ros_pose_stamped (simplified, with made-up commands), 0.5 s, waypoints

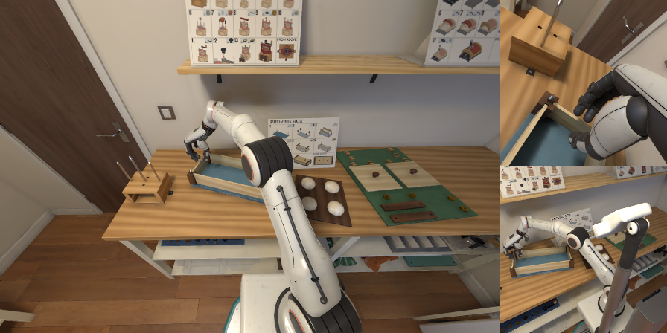R 693 419 1033, 0 -5 -100, 26 96 -5, 28, tips 22 42 177, 34 91 178, 9 91 178, -14 57 94, -30 55 84. Base. Head 0 44. Camera 25 159 1615, 72 0 -70, 0 -100 0
pose: {position: {x: 0.6926, y: 0.4188, z: 1.0326}, orientation: {x: 0.133, y: 0.991, z: -0.023, w: 0.003}}
gripper: {position: 0.0277}
thumb: {thumb_x: 0.0218, thumb_y: 0.0418, thumb_z: 0.1772}
index: {index_x: 0.0338, index_y: 0.0909, index_z: 0.1782}
middle: {middle_x: 0.0086, middle_y: 0.0908, middle_z: 0.1781}
ring: {ring_x: -0.0143, ring_y: 0.0568, ring_z: 0.0937}
little: {little_x: -0.0303, little_y: 0.0553, little_z: 0.0842}
base: {forward: 0.0000, left: 0.0000, turn_left: 0.000}
head: {pan: 0.001, tilt: 0.767}

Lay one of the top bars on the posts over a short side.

pose: {position: {x: 0.6396, y: 0.2471, z: 1.0360}, orientation: {x: 0.231, y: 0.973, z: -0.023, w: -0.002}}
gripper: {position: 0.0478}
thumb: {thumb_x: 0.0217, thumb_y: 0.0322, thumb_z: 0.1772}
index: {index_x: 0.0338, index_y: 0.1015, index_z: 0.1782}
middle: {middle_x: 0.0086, middle_y: 0.1014, middle_z: 0.1781}
ring: {ring_x: -0.0144, ring_y: 0.0569, ring_z: 0.0937}
little: {little_x: -0.0299, little_y: 0.0552, little_z: 0.0842}
base: {forward: 0.0000, left: 0.0001, turn_left: 0.000}
